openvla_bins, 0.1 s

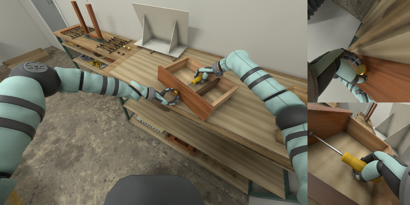R 254 -118 621, -18 69 70, -56 -66 50, 0, tips 12 34 103, 20 45 105, 4 41 103. L 103 -45 539, 81 -47 36, -50 -87 0, 32, tips 10 -17 104, 20 -62 105, 5 -62 105. Base. Head 0 42. Camera 464, 0 -60 -80

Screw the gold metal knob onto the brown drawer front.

128 128 128 128 128 128 0 128 128 128 128 128 128 128 128 128 129 128 128 112 137 121 116 128 129 128 128 126 128 128 127 128 128 128 128 128 128
